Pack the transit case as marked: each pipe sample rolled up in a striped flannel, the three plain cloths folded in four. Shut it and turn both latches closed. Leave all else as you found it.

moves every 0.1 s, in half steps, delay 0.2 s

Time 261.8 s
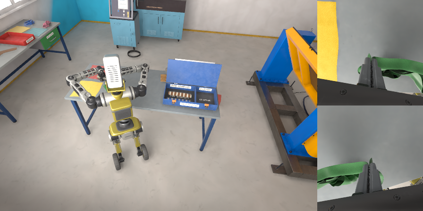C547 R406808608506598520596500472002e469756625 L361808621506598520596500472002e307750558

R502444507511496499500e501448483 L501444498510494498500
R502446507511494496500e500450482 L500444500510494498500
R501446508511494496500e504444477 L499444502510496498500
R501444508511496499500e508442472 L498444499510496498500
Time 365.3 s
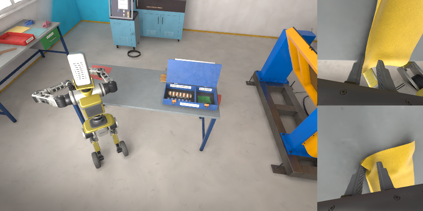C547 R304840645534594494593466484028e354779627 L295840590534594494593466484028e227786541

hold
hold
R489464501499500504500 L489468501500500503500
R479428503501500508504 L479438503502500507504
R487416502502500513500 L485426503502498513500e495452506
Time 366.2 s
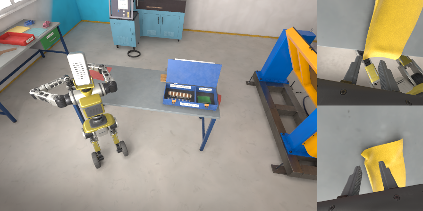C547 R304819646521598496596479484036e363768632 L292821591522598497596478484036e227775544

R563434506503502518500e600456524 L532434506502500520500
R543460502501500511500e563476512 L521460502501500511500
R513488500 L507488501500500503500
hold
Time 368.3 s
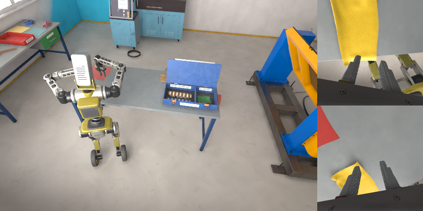C547 R356806648508600496588491453040e418759616 L322808601508600496588491453040e250765588

B493501423
B493501421
R500500500 B492501420
B492500418
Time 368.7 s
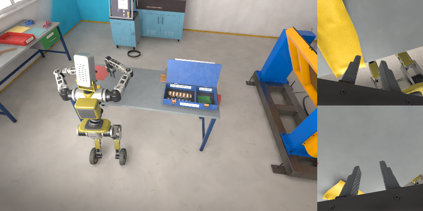C547 R384806641506600494575491434040e438759595 L341808603507600494575491434040e268765608

B492500417
B493501418
B493501419
B492501419
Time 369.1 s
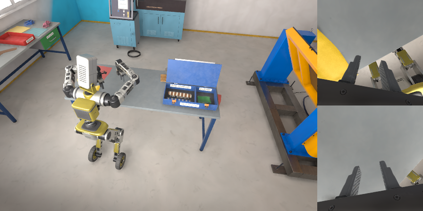C547 R413806625505600493556491417040e453759567 L361808600505600493556491417040e292765622

B492500421
B493500423
L500500500 B493500426
B494501430
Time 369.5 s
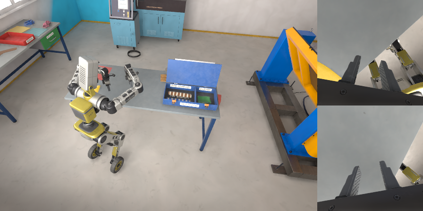C547 R436806604503600492534491406040e460759538 L379808592503600492534491406040e318765631

B494501434
B494500439
B495500444
B495500449
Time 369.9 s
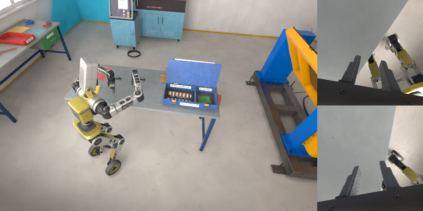C547 R451806582501600491513491401040e461759513 L393808582501600491513491401040e341765633

R499500502 B496500454
B496500460
B497500466
L499500502 B497500473
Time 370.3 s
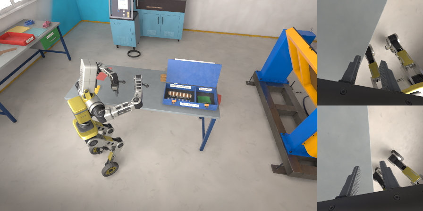C547 R459806564500600491498491400040e458759495 L402808573500600491498491400040e357765631

B498500480
R499500502 B499500487
R500500503 L499500502 B500500494
B497500502
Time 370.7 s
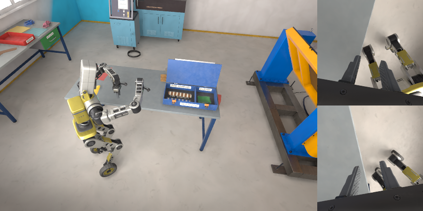C547 R462805554499600492490491401040e456759487 L405808568499600491490491401040e364765630

B490500512
B480500522
R496498502 B471500532
B463499541
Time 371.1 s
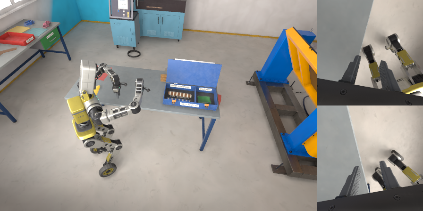C547 R459806555499600491492491401040e453759489 L402808568499600491492491401040e356765628

B456498550
B449497558
L497500500 B444496564
B439496569
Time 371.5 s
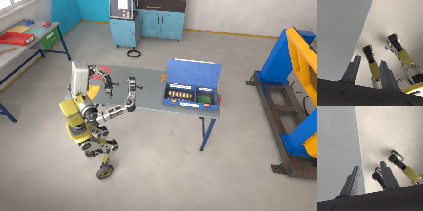C547 R437806561500600491505491401040e439759495 L379808565501600491506491401040e322765618

R500500500 B436496574
B433495576
B432495577
B433495577
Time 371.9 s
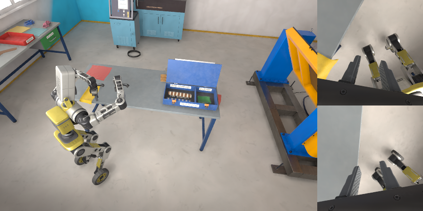C547 R401806563502600491527491404040e418759499 L344808555503600491527491404040e276765593

R500500500 B435495576
B437496572
B441496567
B446497562
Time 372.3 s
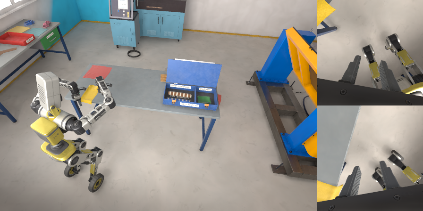C547 R364806557504600492549491413040e395759499 L310808535505600492549491413040e236765557

B452497555
L502500501 B459498547
R503500500 B467499538
B475500529
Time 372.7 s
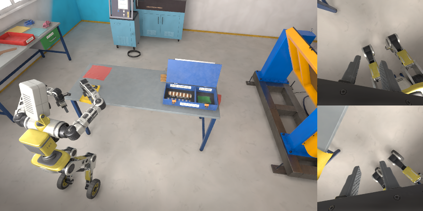C547 R336806545506600493564491424040e379759495 L288808514506600493564491424040e212765524

B484500519
L502500501 B493500509
R503502500
hold
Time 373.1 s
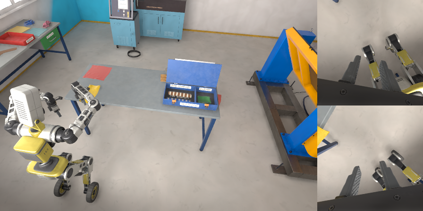C547 R326805539506600494570491429040e373759492 L279808504507600494570491429040e205765512

R500500500
L501500498
hold
hold
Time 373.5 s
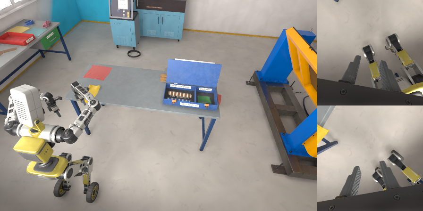C547 R326806539506600494570491429040e374759493 L279808504506600494570491429040e205765512

hold
R504500498506506505500 L491500511498488493500
R508502496511512512503 L482500521496474486503
R510502498514514514500 L478500526496470486500
R510502498514512514500 L481502526496470486500
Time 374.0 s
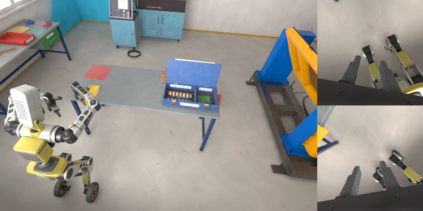C547 R327806539503600497568496426040e378760491 L278808506510599493574488434040e200767510

R507504498511512515500 L484502525494472485500
R507504498511514515503 L485500527494472485500
R506506500512514513500 L487502528496470486500
R506506500512512513500 L488502527496470486504
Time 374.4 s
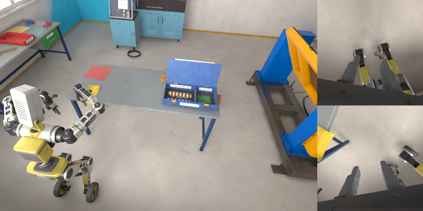C547 R328806538492599507560510420046e386762486 L274808512523597493585476452043e190770505

R504506501514512514500 L488502527494470485500
R506506502514514514503 L490502528494470485500
R505508504512514513500 L492504528496472486500
R503508503511512515500 L494504529496472486500
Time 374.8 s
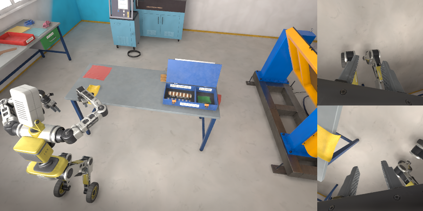C547 R329807539483597519549525417049e393766480 L271809518535594496590465474047e184772499

R503508503513512516500 L494504529496470486500
R503508503514514514500 L495504527496470486503
R502510504512514513500 L497504529497472485500
R500510506512512513504 L498504530496472483500
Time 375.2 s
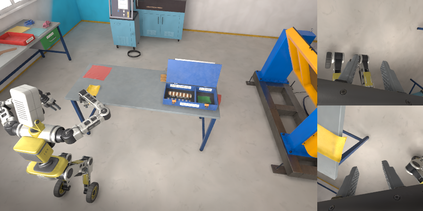C547 R330809539475592530537538415049e398769475 L270809524545589502589455496047e179774495

R503510505512512513500 L498506530494470485500
R503510505514512514506 L500506528496470486503
R502512507514512514500 L501506527496470486500
R500512506512514513500 L502506528494472485500
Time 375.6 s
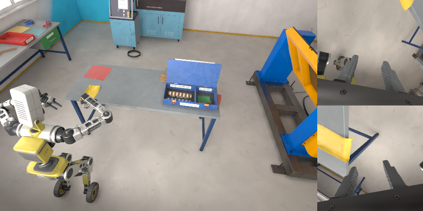C547 R331811540469586542524549417055e402773470 L270811530554584511582445517053e176776492

R500512506512514513500 L503506531496472486500
R502512507512512513500 L504508529496470486500
R503512505514512514500 L505508528497470485500e497502495
R502510507513514516504 L505508528497470485503e498502496
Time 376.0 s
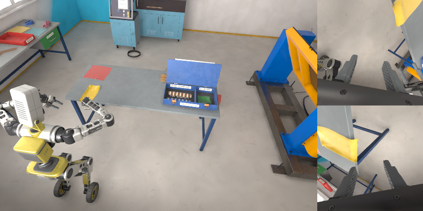C547 R331814542465577553510560420055e405777466 L270812537559578520569438536053e175778490

R502512507511514515500 L505508528494472485500e497504497
R502512507512512513500 L505508528494472485500
R504514508515512510500 L507508529496470486500
R501512508518508507500 L509510526496470486503
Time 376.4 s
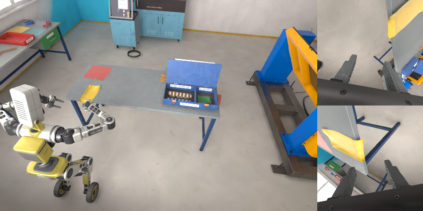C547 R331817543463568564495567426059e407782461 L271814543562572531552432552056e175779490

R499514510519504503500 L509512526496472486500
R497516513523502498504e495540490 L510510529497470485500
R494518516524500497500e489552491 L510510529496470483500
R493520518522500495500e485556493 L511512527497472485503
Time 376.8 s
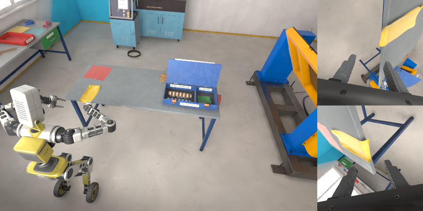C547 R332820546464556574489576437059e407788459 L273816549561566543531429564059e177782491

R490522521522500495500e480564493 L512514529509480489500
R483522523524500497500e469580490 L514514527522492492500
R480518520521500497500e451610477 L513516524524496494500
R485516518517500496503e430628462 L513518519521498497500
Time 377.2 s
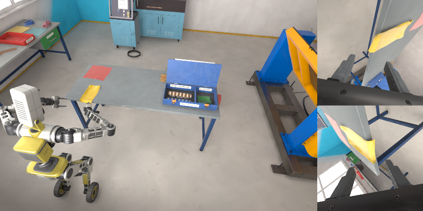C547 R330824550466544583492587451063e402803457 L276819556559558556512425565062e179787493

R493518518515502497500e414624453 L514518517521500497503e511540496
R492522522517502499500e389620451 L516522521525500495500e517562489
R488528527521502497505e371606454 L521532525528500495500e528586482
R487530525519502496500e389572467 L525532523528500495500e541610467
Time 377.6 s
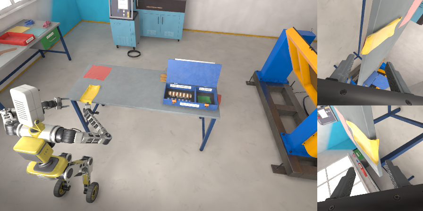C547 R326828554466533588494593463063e384830448 L279823560561545565509414551065e182797492

R486524522517502496500e422540481 L523528519524500497500e554624449
R486518520515502497500e444522492 L516528519521498497500e563616441
R485520521515502497500e453516497 L514532520522498495504e573602439
R480526527518500497500e455512504 L522540524528498495500e586592439
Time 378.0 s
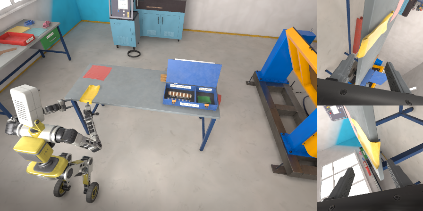C547 R324834559468522592496597475068e365841443 L284829565562530572506406534065e193821482

R476530532521500497503e458508509 L528548526531498495505e589572450
R476532532524500497500e461504515 L533550526532498496500e581548469
R480528527519500496500 L529542522529498496500
R490516515510502498500 L515522510
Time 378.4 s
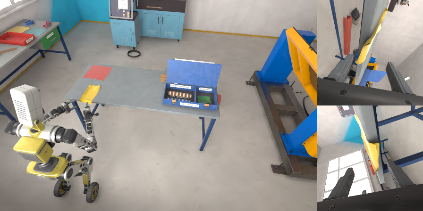C547 R319840566468509594498599490071e356842445 L289839571562512577502401514070e211837472

L504504501
hold
L502500501500500500500
hold
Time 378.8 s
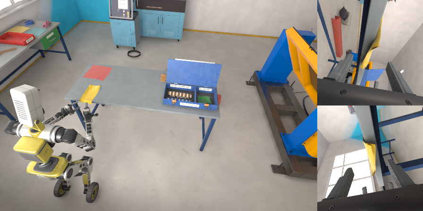C547 R317843568469503595500600497071e354842447 L292843573562503578501400504070e215838472

L500498500
hold
hold
R504500517500500500497 L507502516
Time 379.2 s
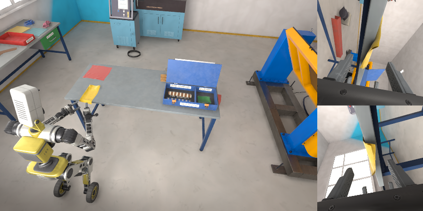C547 R317843568469503595500600497071e354842447 L292843573562503578501400503070e215838472

R508502533 L514502533
R509502539 L517502538
R507502538 L516502537
R507500538 L514502536
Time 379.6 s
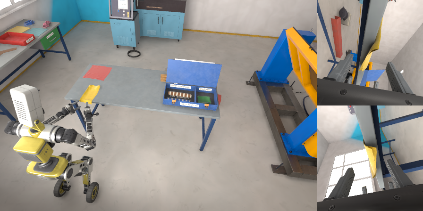C547 R318843573469503595500600497068e355840453 L294843577562503578501400503070e218836477

R507502535 L514502533
R505500522 L509502521
R502500507
hold
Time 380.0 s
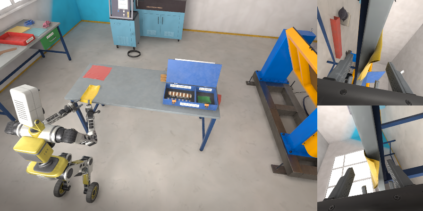C547 R320844581469503595499600497068e357837460 L298844585562503578501400503070e221833484

R500502497499500502487 L500500500500500500485
R500500500
R500498500500500500500
hold
